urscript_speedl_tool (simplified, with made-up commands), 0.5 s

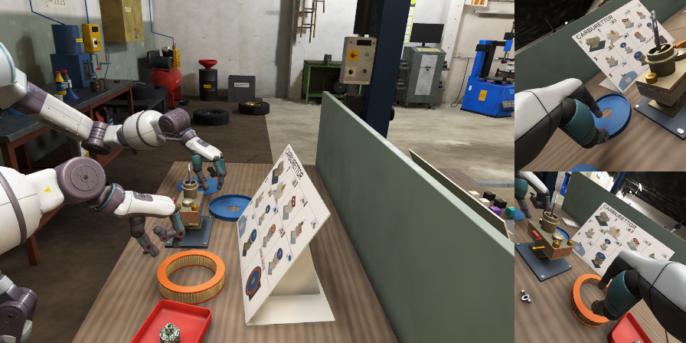R -197 470 689, 16 98 10, 90 -19 40, 16, tips 21 33 153, 23 83 155, 8 54 92. L -137 503 1105, 16 98 -12, -93 19 30, 16, tips 21 -33 154, 23 -83 154, 9 -55 93. Base. Camera 578, 1 38 93, 100 -3 0

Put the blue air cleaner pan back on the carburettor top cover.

right: speedl(in_tool([-0.026, -0.023, 0.010, -0.05, -0.05, 0.08]), a=5)
right: rq_move(221)
right: set_thumb([0.000, 0.000, 0.000])
right: set_index([0.000, 0.000, 0.000])
right: set_middle([0.000, 0.000, 0.000])
left: speedl(in_tool([-0.024, 0.004, 0.024, 0.02, -0.06, 0.09]), a=5)
left: rq_move(221)
left: set_thumb([0.000, 0.000, 0.000])
left: set_index([0.000, 0.000, 0.000])
left: set_middle([0.000, 0.000, 0.000])
set_base([0.000, 0.000, 0.000])
